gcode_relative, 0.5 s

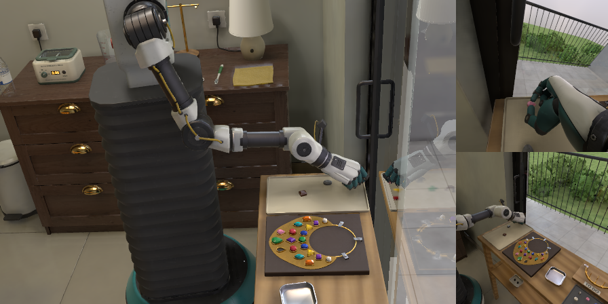R 566 -327 19, 34 25 -91, 79 -60 13, 1, tips 18 34 106, 19 58 108, 7 43 65, -9 41 58, -21 40 53. Base. Camera 147 -1714 1086, 3 84 -54, 99 -10 -10

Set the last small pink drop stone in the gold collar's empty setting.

G91 G1 X-77.2 Y-33.0 Z2.5 A-0.2 B0.0 C27.1 S0.0
M100 (middle) 0.0 1.0 -0.5
M100 (ring) -0.9 1.1 -1.0
M100 (little) -0.2 0.8 -0.9
